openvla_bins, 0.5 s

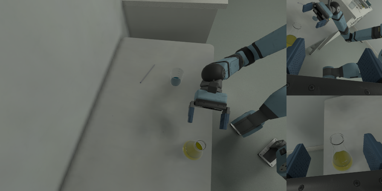R 213 90 488, -21 96 -17, -96 -17 20, 94. L 337 249 224, -24 -75 62, 79 -52 -32, 94. Camera 690, -10 -45 -89

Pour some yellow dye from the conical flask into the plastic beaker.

127 151 148 128 128 128 255 128 128 128 128 128 128 255
